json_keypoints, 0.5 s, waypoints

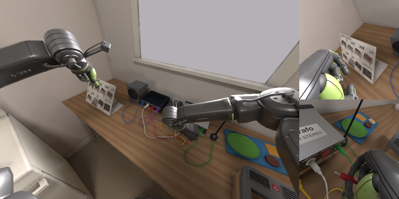R 453 -121 787, 23 -3 -97, 0 -100 3, 0, tips 18 36 105, 19 56 107, 7 45 63, -10 43 56, -22 42 51. L 464 340 1036, 18 -4 -98, -72 -68 -10, 10, tips 17 -29 106, 18 -65 108, 6 -43 74, -10 -40 66, -21 -39 60. Base. Head 11 38. Camera 107 18 1269, 77 15 -62, 19 -98 0
{"right": {"points": [425.1, -117.2, 903.7, 453.2, -110.8, 786.8, 453.3, -131.0, 787.4], "thumb": [18.0, 35.6, 105.2], "index": [18.6, 56.5, 107.1], "middle": [6.5, 45.3, 62.5], "ring": [-9.7, 43.2, 55.7], "little": [-21.9, 41.9, 50.8]}, "left": {"points": [442.2, 344.3, 1154.3, 452.9, 329.4, 1034.8, 474.3, 349.8, 1037.8], "thumb": [17.3, -29.4, 106.4], "index": [17.8, -64.9, 107.6], "middle": [6.4, -43.4, 73.8], "ring": [-9.9, -40.0, 66.1], "little": [-21.4, -39.0, 59.8]}, "base": [0.0, 0.0, 0.000], "head": [0.196, 0.661]}

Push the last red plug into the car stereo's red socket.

{"right": {"points": [426.6, -121.4, 872.1, 455.3, -128.7, 755.4, 446.8, -147.0, 756.2], "thumb": [20.4, 55.2, 92.6], "index": [23.5, 37.0, 93.6], "middle": [6.5, 44.6, 63.1], "ring": [-9.8, 42.6, 55.8], "little": [-21.6, 41.9, 50.8]}, "left": {"points": [442.1, 344.6, 1154.3, 452.8, 329.7, 1034.7, 474.3, 350.1, 1037.8], "index": [17.8, -64.8, 107.5], "middle": [6.4, -43.3, 73.3], "ring": [-9.9, -39.9, 66.1], "little": [-20.7, -38.7, 59.5]}, "base": [-0.1, -0.1, 0.000]}
